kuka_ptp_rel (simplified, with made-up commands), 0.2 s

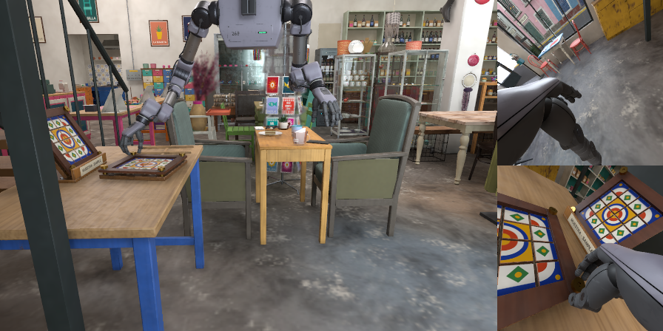R joints -32 31 91 -12 -39 74, 268 -521 833, 0 0 -100, 72 -70 0, 33, tips 15 23 125, 23 71 125, 5 71 126, -11 40 66, -27 37 59. L joints -33 -1 133 -19 -67 32, 280 320 983, 0 0 -100, -86 -50 0, 96, tips 15 12 123, 26 -105 124, 5 -106 125, -16 -106 122, -40 -102 103. Torso joints 619. Base. Camera 1601 232 1162, -95 -15 -27, -16 99 -1

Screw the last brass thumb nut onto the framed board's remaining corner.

R: GRIP(30.7)
R: SET_thumb({thumb_x 0.1, thumb_y 2.9, thumb_z 0.0})
R: SET_middle({middle_x 0.0, middle_y -2.1, middle_z 0.0})
